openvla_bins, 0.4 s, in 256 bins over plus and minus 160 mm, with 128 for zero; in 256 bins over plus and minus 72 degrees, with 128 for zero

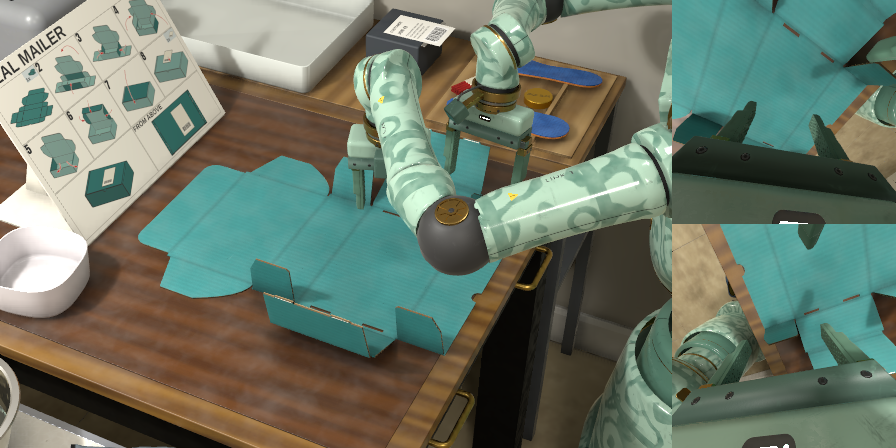R 218 -70 1640, -6 85 53, -83 -34 44, 98. L 79 -34 1601, 5 75 66, 99 7 -15, 75. Base. Camera 1101, -1 -78 -63

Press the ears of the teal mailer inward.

133 133 130 128 121 123 226 130 159 156 129 148 146 173 128 128 128
